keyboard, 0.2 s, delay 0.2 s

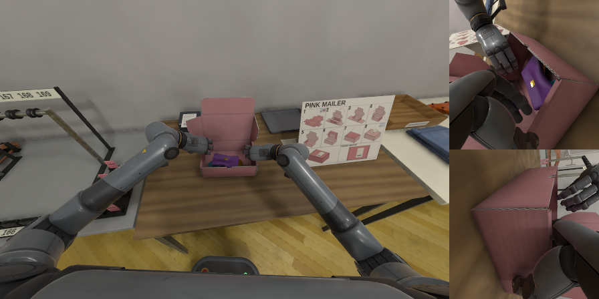R 135 557 454, -8 70 71, -100 -5 -7, 13, tips 18 35 122, 25 62 123, 6 66 124, -14 64 121. L -103 502 424, -1 85 53, -100 -3 2, 25, tips 17 -26 123, 25 -68 124, 6 -66 124, -14 -67 121. Base. Head 2 49. Camera 1381, 0 76 65, 100 0 0

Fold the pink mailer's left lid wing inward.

R> f5 w1 x4 thumb 0 3 0 index 0 -3 0 middle 0 -4 0 ring 0 -3 0 L> a16 r11 s2 k2 e7 x2
